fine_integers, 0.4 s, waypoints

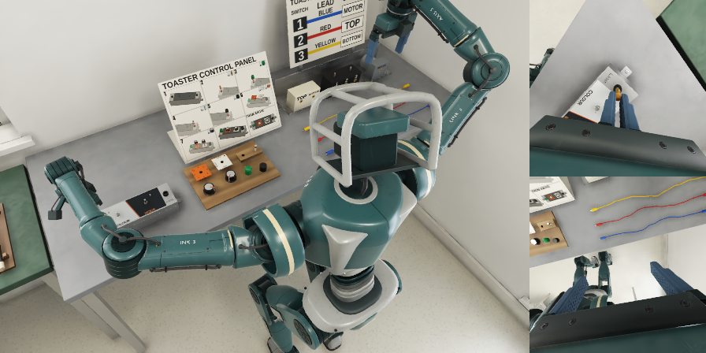R 336 -344 431, 0 0 -100, 0 -100 0, 110. L 449 585 106, 1 0 -100, 85 53 1, 9. Base. Camera -277 458 1016, 52 -34 -78, -51 -86 4
33576,-34379,43091,-31416,4,-3,11000,44852,58543,10619,15195,27437,116,877,0,0,0

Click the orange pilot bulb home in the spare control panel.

33580,-34380,43176,-31416,4,-2,11000,44852,58543,9619,15227,27497,79,0,-7,14,1
